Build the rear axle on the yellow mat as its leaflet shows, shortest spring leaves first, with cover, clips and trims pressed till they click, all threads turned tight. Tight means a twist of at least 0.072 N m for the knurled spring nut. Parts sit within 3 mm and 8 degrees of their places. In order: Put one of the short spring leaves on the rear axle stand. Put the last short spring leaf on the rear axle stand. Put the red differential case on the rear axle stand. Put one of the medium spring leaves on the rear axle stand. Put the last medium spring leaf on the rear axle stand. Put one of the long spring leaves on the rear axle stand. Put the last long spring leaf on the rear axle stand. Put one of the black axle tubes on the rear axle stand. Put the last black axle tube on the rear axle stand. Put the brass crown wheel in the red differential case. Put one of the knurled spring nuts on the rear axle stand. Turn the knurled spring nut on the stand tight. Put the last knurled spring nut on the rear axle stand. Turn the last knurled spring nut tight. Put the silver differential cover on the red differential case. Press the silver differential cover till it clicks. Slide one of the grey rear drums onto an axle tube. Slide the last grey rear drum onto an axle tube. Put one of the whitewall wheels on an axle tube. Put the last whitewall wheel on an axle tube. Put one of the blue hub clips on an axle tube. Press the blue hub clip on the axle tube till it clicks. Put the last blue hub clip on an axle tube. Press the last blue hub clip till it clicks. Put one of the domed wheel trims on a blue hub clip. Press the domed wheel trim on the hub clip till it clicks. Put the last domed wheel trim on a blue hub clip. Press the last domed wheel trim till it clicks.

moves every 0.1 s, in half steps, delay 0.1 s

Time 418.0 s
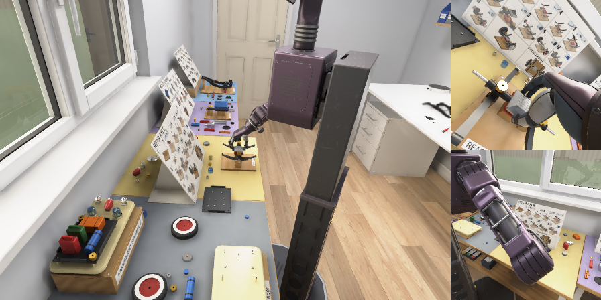C529 R520658536498600498400499502043t513510605i520565606m505565605r492535548l482535544e598586565

Rt500498500i500502500m499502500
Rt500497500i500504500m500504500
Rt500496500i500505500m500505500
hold
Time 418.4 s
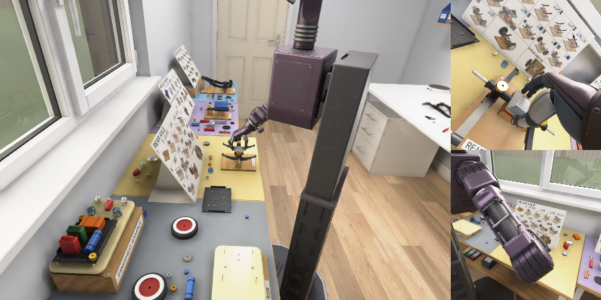C529 R520658536498600498400498502049t513507605i521569606m505569605r492535548l482535544e598586565

Rt500499500i500504500m500502500r500499503l500500502
Rt500501500i500502500l500498504
R500498498l500499503
R500488498m500501500r500500502
